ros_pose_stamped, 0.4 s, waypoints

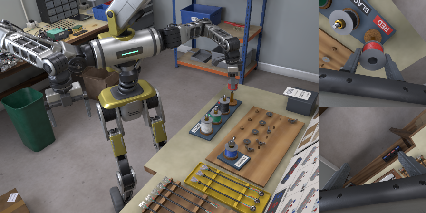R 352 -305 291, 0 0 -100, 0 100 0, 110. L 205 479 127, 5 8 -100, -84 54 0, 51. Base. Camera 1229 -304 868, -77 29 -56, 39 92 -7
right_pose: {position: {x: 0.3522, y: -0.3049, z: 0.2913}, orientation: {x: 0.000, y: 1.000, z: 0.000, w: 0.000}}
right_gripper: {position: 0.1100}
left_pose: {position: {x: 0.2054, y: 0.4791, z: 0.1268}, orientation: {x: -0.480, y: 0.876, z: 0.021, w: 0.040}}
left_gripper: {position: 0.0511}
base: {forward: 0.0000, left: 0.0000, turn_left: 0.000}

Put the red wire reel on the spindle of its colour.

right_pose: {position: {x: 0.3522, y: -0.3050, z: 0.2911}, orientation: {x: 0.000, y: 1.000, z: 0.000, w: 0.000}}
left_pose: {position: {x: 0.2074, y: 0.4784, z: 0.1102}, orientation: {x: -0.480, y: 0.876, z: 0.021, w: 0.040}}
left_gripper: {position: 0.0411}
